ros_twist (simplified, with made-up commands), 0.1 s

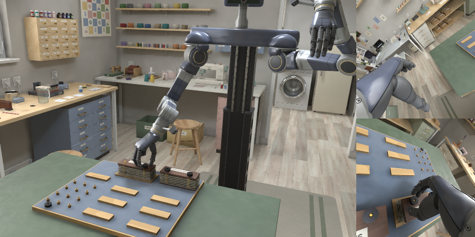R 521 -273 912, -1 0 -100, 76 -65 0, 32, tips 15 23 125, 24 69 125, 7 70 125, -10 40 64, -22 40 56. L 443 324 1412, 0 0 -100, -100 0 0, 96, tips 15 12 123, 21 -106 124, 4 -106 125, -13 -107 122, -28 -104 102. Base. Camera 1597 274 1482, -90 -34 -29, -36 93 3

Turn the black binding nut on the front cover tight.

right_twist: {linear: {x: 0.004, y: 0.001, z: 0.010}, angular: {x: 0.08, y: 0.01, z: 1.96}}
right_gripper: {position: 0.032}
right_thumb: {thumb_x: 0.000, thumb_y: 0.000, thumb_z: 0.000}
right_index: {index_x: 0.000, index_y: 0.000, index_z: 0.000}
right_middle: {middle_x: 0.000, middle_y: 0.000, middle_z: 0.000}
right_ring: {ring_x: 0.000, ring_y: 0.000, ring_z: 0.000}
right_little: {little_x: 0.003, little_y: -0.002, little_z: 0.011}
left_twist: {linear: {x: -0.003, y: -0.003, z: 0.002}, angular: {x: 0.00, y: 0.00, z: 0.00}}
left_gripper: {position: 0.096}
left_thumb: {thumb_x: 0.000, thumb_y: 0.000, thumb_z: 0.000}
left_index: {index_x: 0.000, index_y: 0.000, index_z: 0.000}
left_middle: {middle_x: 0.000, middle_y: 0.000, middle_z: 0.000}
left_ring: {ring_x: 0.000, ring_y: 0.000, ring_z: 0.000}
left_little: {little_x: 0.000, little_y: 0.000, little_z: 0.000}
cmd_vel: {linear: {x: 0.000, y: 0.000}, angular: {z: 0.00}}
